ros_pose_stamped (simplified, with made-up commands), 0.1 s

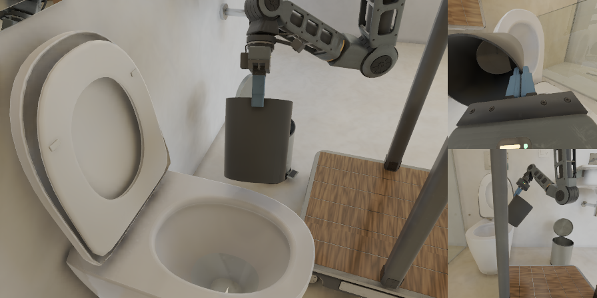R 508 217 677, -12 57 -82, -16 80 58, 6. Camera 322 895 1145, 29 -69 -66, -94 -34 -5
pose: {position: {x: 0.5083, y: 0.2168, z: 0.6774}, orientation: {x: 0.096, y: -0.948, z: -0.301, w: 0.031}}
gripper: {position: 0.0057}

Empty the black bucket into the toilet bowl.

pose: {position: {x: 0.4954, y: 0.2748, z: 0.6954}, orientation: {x: 0.106, y: -0.938, z: -0.327, w: 0.035}}
gripper: {position: 0.0000}
